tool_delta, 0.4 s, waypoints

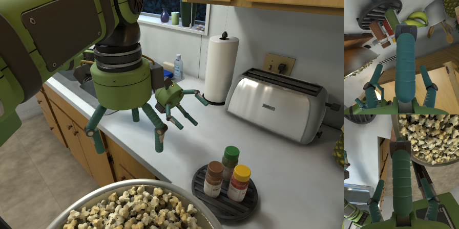R -75 247 272, 0 100 0, 2 0 -100, 102. L 68 353 476, 66 34 -67, 72 -3 69, 101. Camera 503, 0 57 82, 100 1 0

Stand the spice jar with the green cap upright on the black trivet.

R501500500500500500501 L510502488499506499500
